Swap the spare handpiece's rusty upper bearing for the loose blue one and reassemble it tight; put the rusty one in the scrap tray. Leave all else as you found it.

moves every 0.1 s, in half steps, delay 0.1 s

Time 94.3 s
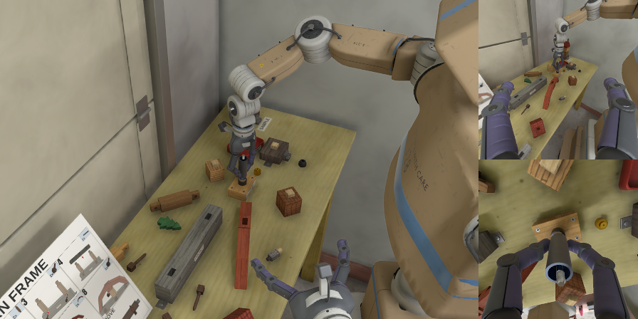C540 R511737518502600502569497573018t500483645i500518646e553637528 L532659379484522596597488520126t500575646i500426647e588661283

R502506499501540502500
R504506499501540502500
R503508501501540502500
R503508501500542500500
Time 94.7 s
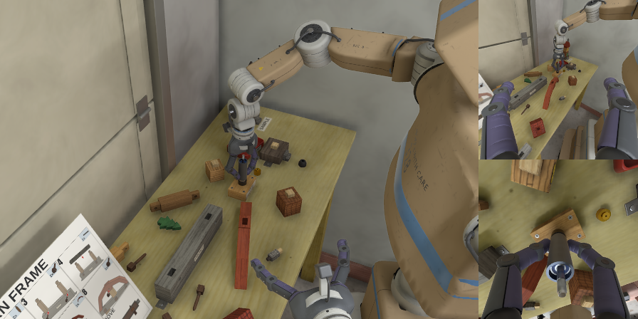C540 R511739518502600502584498554018t500483645i500518647e554639528 L532659379484522596597488519126t500575646i500426647e589661283

R502506499500542500500
R502506499500536500500
R502504499500502500500
R504506500500466500500
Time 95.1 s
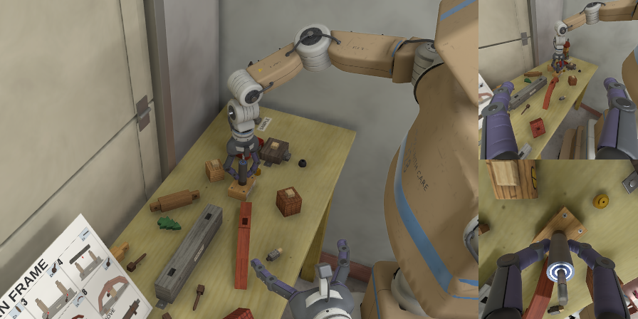C540 R510740518502600502596498528018t500483645i500518647e554641528 L532659379484522596597488519126t500575646i500426647e588661283

R503506501500448500500
R503506501499444498500
R503508501499444498500
R503508501499448498500t500528486i500455471
